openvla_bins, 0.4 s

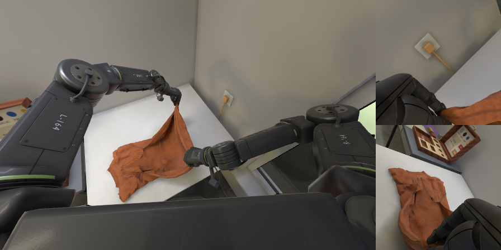R 16 166 524, 0 56 83, -94 -29 19, 0, tips 11 30 105, 18 43 106, 3 43 106, -11 39 102, -24 39 92. L -65 -122 715, 0 56 83, -92 33 -22, 0, tips 14 -33 106, 20 -45 106, 2 -39 106, -11 -38 102, -23 -40 92. Base. Head -3 56. Camera 1536, 0 -55 -83

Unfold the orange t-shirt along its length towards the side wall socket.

158 129 151 128 135 136 0 128 128 128 128 128 128 128 128 128 128 128 128 128 128 128 132 132 149 128 107 97 0 128 128 128 128 128 128 128 128 128 128 128 128 128 128 128 128 128 128 128 128
